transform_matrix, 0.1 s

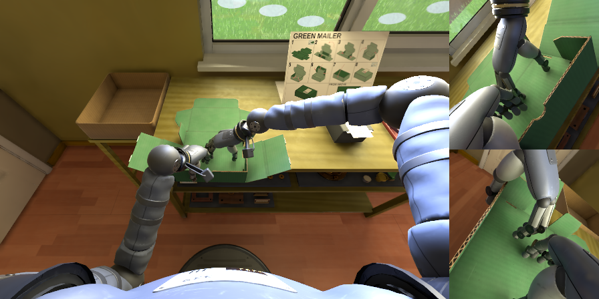R 494 5 18, 1 0 -100, 18 98 0, 75, tips 15 7 126, 21 92 127, 4 102 125, -13 99 122, -27 96 106. L 426 85 39, -1 1 -100, -91 41 1, 63, tips 13 -8 124, 21 -85 125, 4 -85 125, -12 -86 122, -28 -88 109. Base. Head 0 54. Camera 117 0 586, 59 0 -81, 0 -100 0
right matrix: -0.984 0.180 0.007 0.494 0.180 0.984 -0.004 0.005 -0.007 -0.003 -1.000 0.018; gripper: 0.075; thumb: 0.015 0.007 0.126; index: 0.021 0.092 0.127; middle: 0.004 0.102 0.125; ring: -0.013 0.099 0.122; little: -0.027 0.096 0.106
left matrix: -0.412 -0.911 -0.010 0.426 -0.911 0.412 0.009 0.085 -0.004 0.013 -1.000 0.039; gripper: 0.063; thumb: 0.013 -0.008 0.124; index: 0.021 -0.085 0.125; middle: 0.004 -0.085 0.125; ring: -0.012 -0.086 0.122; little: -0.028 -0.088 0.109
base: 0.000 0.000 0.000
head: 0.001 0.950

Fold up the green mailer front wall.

right matrix: -0.985 0.174 -0.003 0.492 0.174 0.985 -0.009 0.000 0.001 -0.010 -1.000 -0.002; gripper: 0.072; thumb: 0.015 0.006 0.126; index: 0.021 0.093 0.127; middle: 0.004 0.098 0.125; ring: -0.012 0.098 0.122; little: -0.028 0.098 0.105
left matrix: -0.422 -0.907 -0.012 0.425 -0.907 0.422 0.005 0.085 0.001 0.013 -1.000 0.018; gripper: 0.046; thumb: 0.010 -0.015 0.125; middle: 0.004 -0.086 0.125; ring: -0.012 -0.085 0.122; little: -0.028 -0.087 0.109
